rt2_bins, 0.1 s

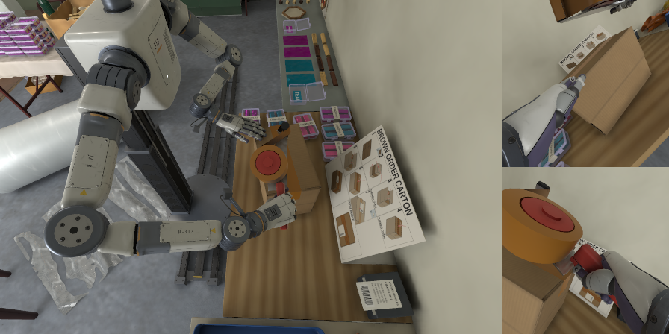R 503 -378 1037, 35 48 -80, 82 26 51, 0, tips 49 70 102, 16 34 80, 5 31 78, -8 25 75, -17 24 75. L 346 -62 953, 36 -10 -93, -89 27 -37, 29, tips 56 -104 74, 27 -143 97, 4 -153 102, -18 -145 97, -40 -123 85. Base. Camera 433 -711 1719, -5 56 -82, 100 3 -5

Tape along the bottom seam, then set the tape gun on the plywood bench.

0 123 116 115 133 140 108 255 128 128 128 128 128 128 128 128 128 128 128 128 128 128 128 128 128 130 128 128 128 217 128 128 128 128 128 128 128 128 128 128 128 128 128 128 128 128 128 128
